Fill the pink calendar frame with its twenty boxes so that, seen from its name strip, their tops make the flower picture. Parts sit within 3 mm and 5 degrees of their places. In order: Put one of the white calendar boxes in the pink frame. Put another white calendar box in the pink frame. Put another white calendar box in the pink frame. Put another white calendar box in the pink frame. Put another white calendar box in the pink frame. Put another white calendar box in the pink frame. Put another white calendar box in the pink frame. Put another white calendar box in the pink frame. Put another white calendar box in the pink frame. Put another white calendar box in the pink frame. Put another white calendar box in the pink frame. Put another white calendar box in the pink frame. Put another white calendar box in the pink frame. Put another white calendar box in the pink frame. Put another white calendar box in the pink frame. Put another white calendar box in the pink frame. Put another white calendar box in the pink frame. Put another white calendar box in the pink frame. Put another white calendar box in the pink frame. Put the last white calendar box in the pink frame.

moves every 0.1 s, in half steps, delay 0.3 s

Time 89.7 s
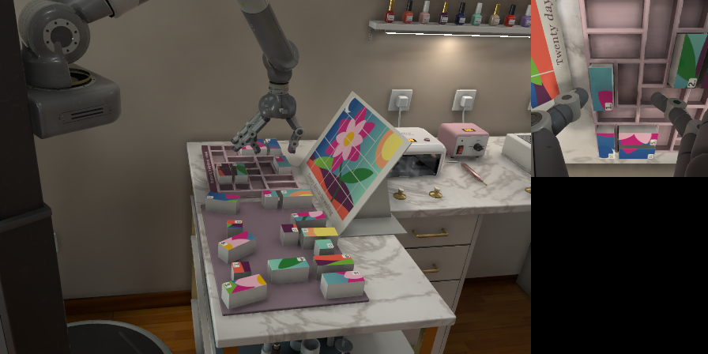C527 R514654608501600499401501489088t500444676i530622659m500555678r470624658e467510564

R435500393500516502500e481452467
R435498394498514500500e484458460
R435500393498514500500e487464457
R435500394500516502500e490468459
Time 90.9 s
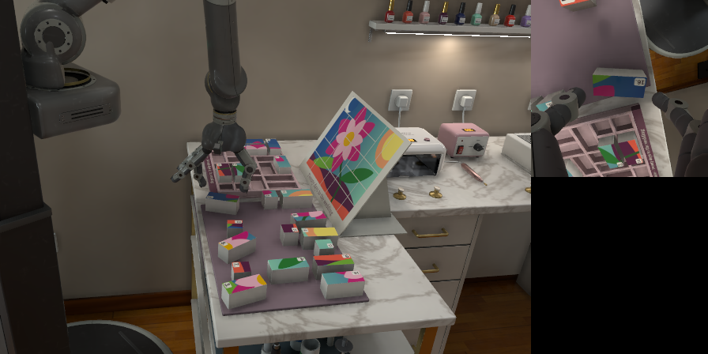C527 R481657554500600500401500516090t500442676i530622659m500555678r470625657e462491543

R500520500
R500540502500502500500
R500540502
R500528500
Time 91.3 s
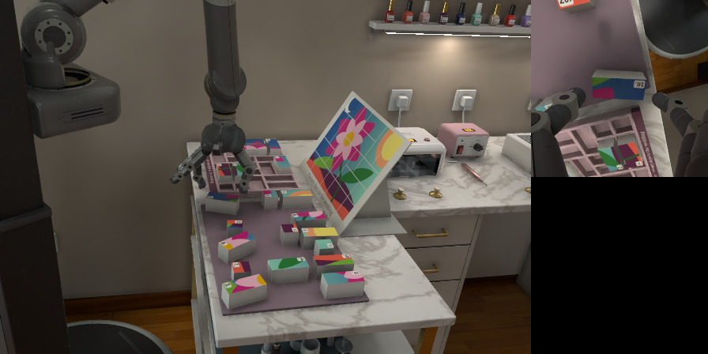C527 R480659554500600500401500516090t500442676i530622659m500555678r470625657e463493545

R500518500
R500510500t500504500i500502498m500496500
R500504500t500505500m500495500
Rm500495500
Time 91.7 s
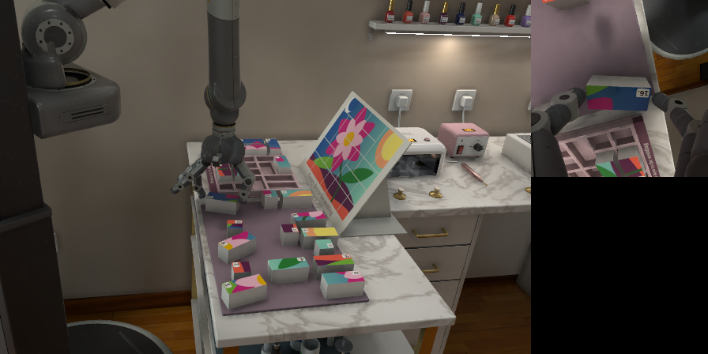C527 R480666554500600500401500517090t500442676i530622659m500555678r470625657e468499547

R500500500t500501500i500503497m500499500
Rt500504500i500502498m500493500r500498502
Rt500508500i500498501m500487499r500494505
Rt500510499i500494505m500484498r500493506
Ri500493506r500492506
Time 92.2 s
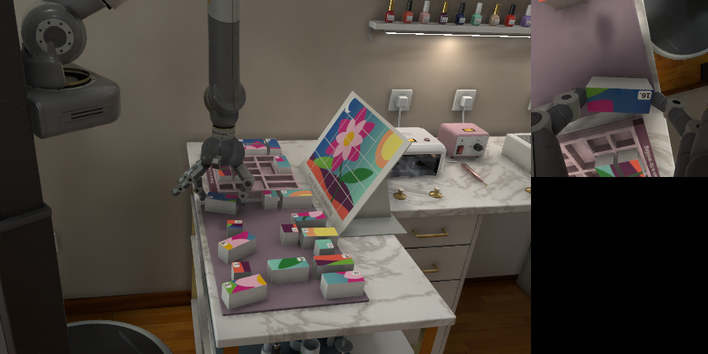C527 R480667554500600500401500517084t500445676i530621660m500552678r470625657e468500548

R500496500t500512499i500494504m500484498r500492506
R500482500t500510500i500495503m500486499r500492506
R500464500t500509500i500495503m500487499r500492505
R498448500t500508499i500493504m500489499r500492505
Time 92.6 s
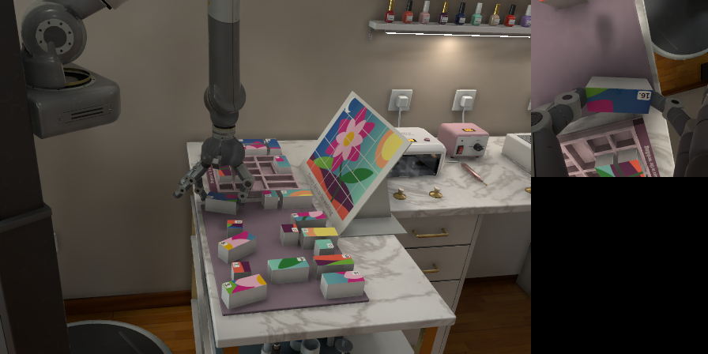C527 R480667554500600500401500517080t500446676i530613667m500550678r470617664e468499547

R498440502i500492505r500492505
R500452512500504500500t500507499i500493504m500489499r500492505
R500468526500510502500t500507500i500494503r500492504
R500484553500520502500i500497501m500490499
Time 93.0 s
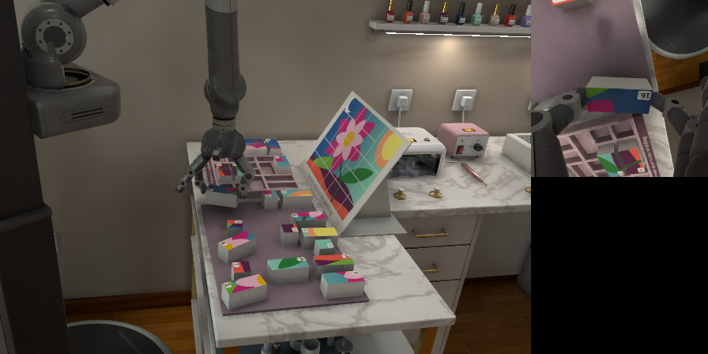C527 R480658554500600500401500517080t500447676i530606671m500550678r470607670e461490543

R503492576500530500500t500506500i500497501
R503498601498538500500t500507500i500497501r500496501
R502500617498542500500i500496502e465516586
R500500623500544500500m500489499r500497501e461520589
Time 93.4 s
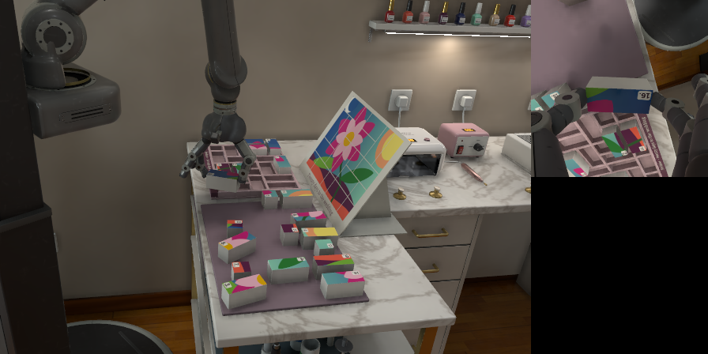C527 R481651563500600501404500528081t500446676i530599674m500550678r470598675e456488549

R500502623502544500500t500508499
R502502623502544500500
R502502621500546500500t500508500m500488499
R501500623500546500500t500510500m500484499
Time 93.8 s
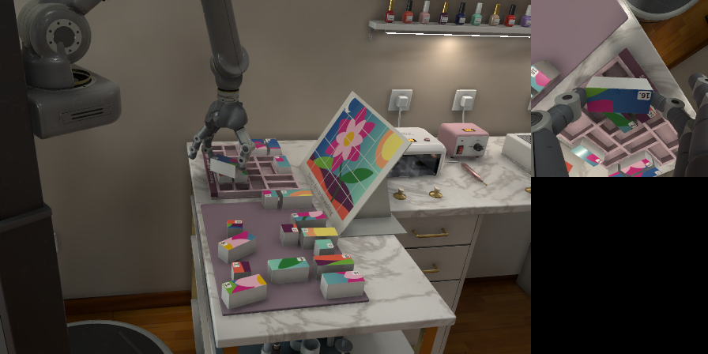C527 R481651588500600500418500558081t500446676i530595676m500550678r470595676e449492567

R501500623500544500500m500483499
R502500621502544500500m500483498
R502502619502544498500t500511499
R502504605502538498500
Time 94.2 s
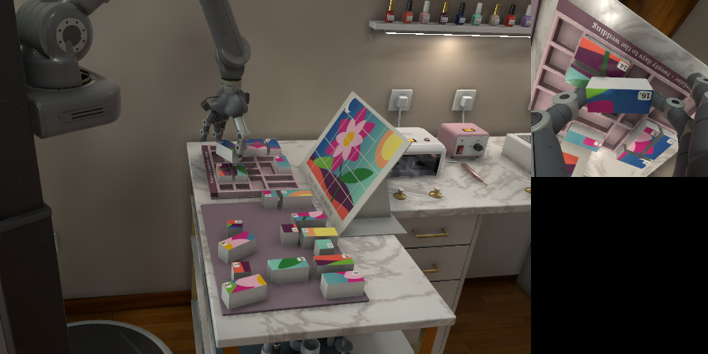C527 R481652616499600499444500583080t500447676i530595676m500550678r470594676e440500583

R501508587502530500500e472550545
R502514556502522500500e483542533
R501520534502512500500e495532519
R500530516502504500500e506528511
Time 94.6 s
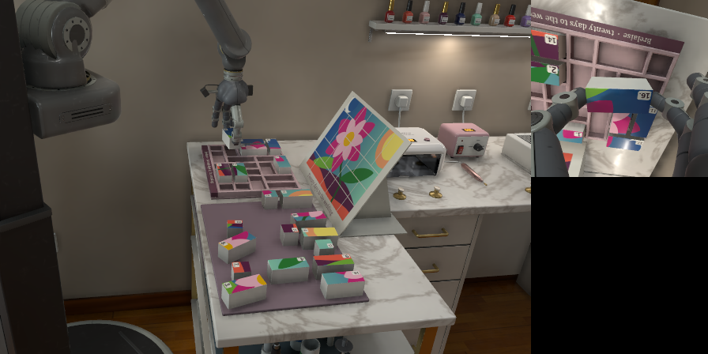C527 R482653640500600500473500596080t500446676i530595676m500550678r470594676e433512596

R501536504
R502524498
hold
R500500498500500500500
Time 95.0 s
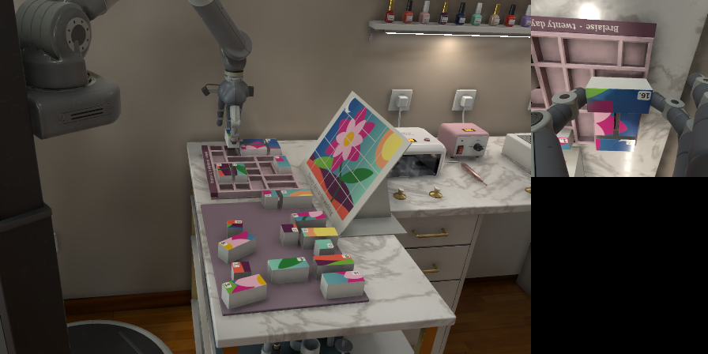C527 R482658647500600500481500598080t500447676i530595676m500550678r470594676e433519599

hold
R500500500
hold
hold
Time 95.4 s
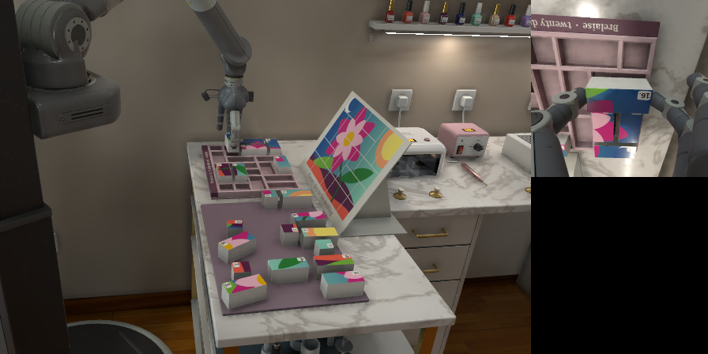C527 R482660647500600500481500598080t500447676i530595676m500550678r470594676e433520599

hold
R498504498504500499500
R496510499506500499500
R498514498
R500516500
